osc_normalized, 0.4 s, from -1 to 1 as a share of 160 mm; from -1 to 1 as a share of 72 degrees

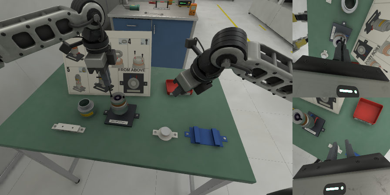R 413 -195 182, 40 15 -91, 37 -93 1, 24. L 501 42 193, 0 -1 -100, 97 -24 0, 3. Base. Head -12 47. Camera 118 -16 499, 67 -14 -73, -21 -98 0

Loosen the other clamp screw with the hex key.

[0.000, 0.000, 0.000, 0.000, 0.000, 0.000, 0.56, -0.001, -0.001, 0.037, -0.001, -0.002, 0.091, 1.00, 0.000, 0.000, 0.000, 0.000, 0.000]
